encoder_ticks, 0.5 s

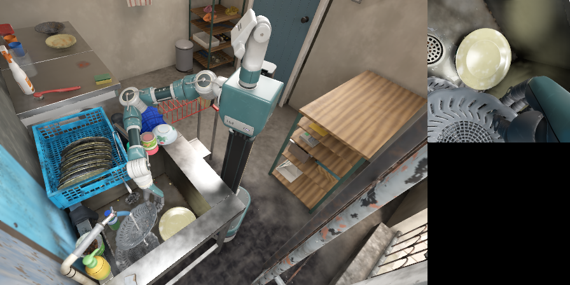R joints 52 59 -76 104 -101 58 53, 499 -183 303, 67 16 -73, -72 39 -58, 0, tips 17 58 119, 21 70 125, 4 68 125, -12 66 122, -28 68 109. Torso joints 732. Base. Camera 771 194 1251, -61 -26 -75, -48 87 9
2645,2721,1182,3237,898,2704,2654,0,17,58,119,21,70,125,4,68,125,-12,66,122,-28,68,109,732,0,0,2048

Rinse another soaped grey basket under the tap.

2637,2731,1188,3246,917,2690,2638,0,18,71,111,20,56,121,4,61,122,-12,63,121,-27,69,109,732,0,0,2048
